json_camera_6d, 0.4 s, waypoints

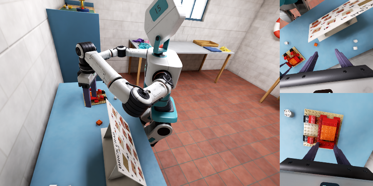R -438 -44 1175, -12 81 58, -91 15 -39, 62. L -250 34 691, -13 81 58, -4 58 -81, 74. Base. Camera 1533, 12 -81 -58
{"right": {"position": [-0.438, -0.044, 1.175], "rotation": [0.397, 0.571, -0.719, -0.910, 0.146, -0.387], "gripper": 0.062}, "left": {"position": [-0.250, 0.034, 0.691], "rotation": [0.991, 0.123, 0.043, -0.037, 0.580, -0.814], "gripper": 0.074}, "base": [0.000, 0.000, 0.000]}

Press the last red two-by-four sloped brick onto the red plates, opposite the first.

{"right": {"position": [-0.439, -0.025, 1.182], "rotation": [0.398, 0.572, -0.717, -0.910, 0.147, -0.387], "gripper": 0.052}, "left": {"position": [-0.250, 0.035, 0.691], "rotation": [0.991, 0.123, 0.043, -0.037, 0.580, -0.814], "gripper": 0.074}, "base": [0.000, 0.000, 0.000]}
